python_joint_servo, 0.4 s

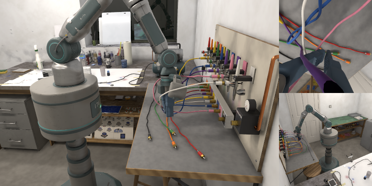R joints 9 42 110 155 -26 -12, 553 -133 914, 5 -20 -98, 42 -89 20, 3. Torso joints 266. Base. Camera 545 -966 1363, -14 91 -38, 99 13 -4
arm.servo_j([0.164, 0.727, 1.913, 2.700, -0.454, -0.207])
arm.gripper.move(0.003)
torso.move(0.266)
base.move(0.000, 0.000, 0.000)

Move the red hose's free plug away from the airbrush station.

arm.servo_j([0.158, 0.697, 1.939, 2.687, -0.447, 0.120])
arm.gripper.move(0.007)
